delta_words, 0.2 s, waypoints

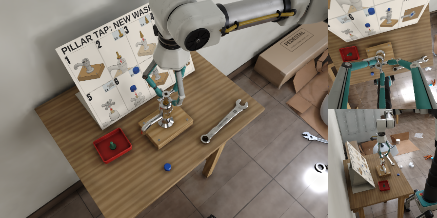R 16 609 432, 0 100 0, 99 0 -10, 39, tips 0 -27 199, 21 12 199, -23 13 199. Base. Camera 1633, 0 85 53, 100 0 0

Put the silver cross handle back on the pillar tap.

R down 10 tipaway 0 close 15t500517495i484487494m518485493 B500500500
